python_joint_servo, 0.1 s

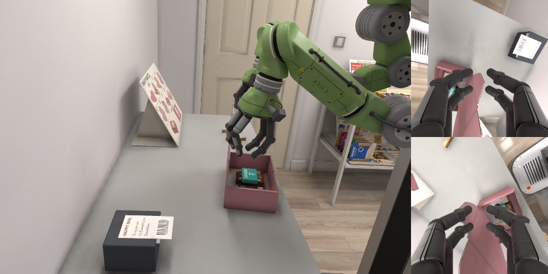R joints -4 -34 91 68 114 153 -28, 464 -178 220, 18 -2 -98, -83 54 -17, 24, tips 19 -20 147, 18 20 147, -18 20 147, -18 -20 147. L joints -8 -22 90 56 119 147 -35, 510 145 233, 20 -1 -98, 94 29 19, 24, tips 19 20 147, 18 -20 147, -18 -20 146, -18 20 146. Torso joints 738. Base. Camera 615 801 543, -1 -92 -40, -100 -1 6
right.servo_j([-0.077, -0.592, 1.584, 1.190, 1.985, 2.662, -0.489])
right.gripper.move(0.024)
right.move_thumb(0.019, -0.020, 0.147)
right.move_index(0.018, 0.020, 0.147)
right.move_middle(-0.018, 0.020, 0.147)
right.move_ring(-0.018, -0.020, 0.147)
left.servo_j([-0.133, -0.381, 1.571, 0.975, 2.084, 2.566, -0.618])
left.gripper.move(0.024)
left.move_thumb(0.019, 0.020, 0.147)
left.move_index(0.018, -0.020, 0.147)
left.move_middle(-0.018, -0.020, 0.146)
left.move_ring(-0.018, 0.020, 0.146)
torso.move(0.738)
base.move(0.000, 0.000, 0.000)

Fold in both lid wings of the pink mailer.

right.servo_j([0.026, -0.548, 1.583, 1.166, 2.022, 2.650, -0.680])
left.servo_j([-0.150, -0.383, 1.563, 0.986, 2.098, 2.557, -0.622])
left.move_middle(-0.018, -0.019, 0.146)
torso.move(0.739)
